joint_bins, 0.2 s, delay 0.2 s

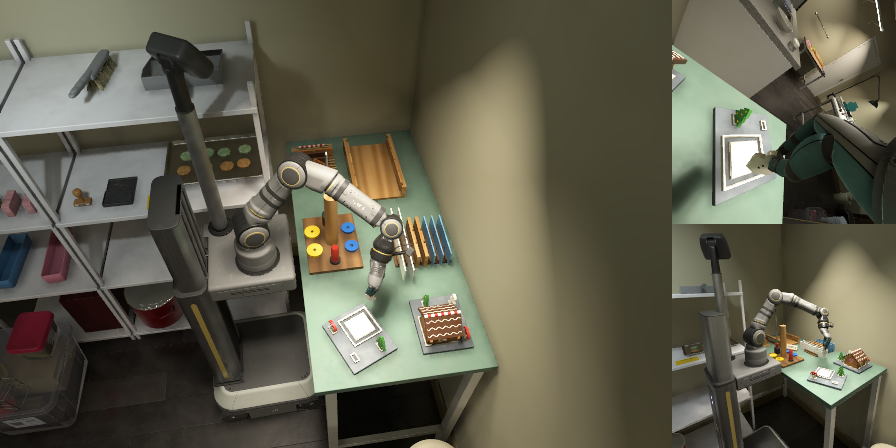R joints -11 31 -41 93 -19 73 95, 394 -244 1013, -15 6 -99, -47 -88 2, 0, tips 13 30 104, 14 46 106, 6 37 55. Torso joints 571. Base. Camera 176 -985 2243, 10 64 -77, 99 -17 -1

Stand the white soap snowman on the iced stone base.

157 151 127 106 147 137 137 0 128 128 128 128 128 128 128 128 128 128 128 128 128
